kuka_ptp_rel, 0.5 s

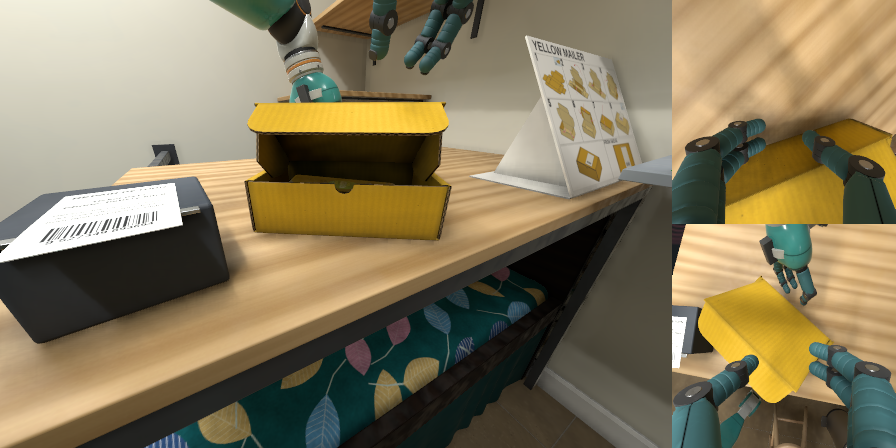R joints 102 58 -46 112 -91 93 -54, 494 -71 1039, 27 26 -93, 66 -75 -2, 55, tips 0 -37 145, 12 35 147, -12 35 146. L joints 119 30 -101 46 -48 73 -75, 627 2 891, -9 -30 -95, -29 -90 32, 40, tips 0 29 146, 12 -28 146, -12 -28 147. Torso joints 414. Base. Head 0 25. Camera 192 0 976, 91 0 -42, 0 -100 0

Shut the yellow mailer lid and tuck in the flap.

R: PTP_REL {A1 -1.14, A2 -0.74, A3 1.10, A4 3.52, A5 -0.57, A6 -2.88, A7 -15.98}
R: GRIP(55.3)
L: PTP_REL {A1 0.03, A2 0.02, A3 -0.01, A4 0.07, A5 -0.01, A6 -0.02, A7 0.05}
L: GRIP(40.0)
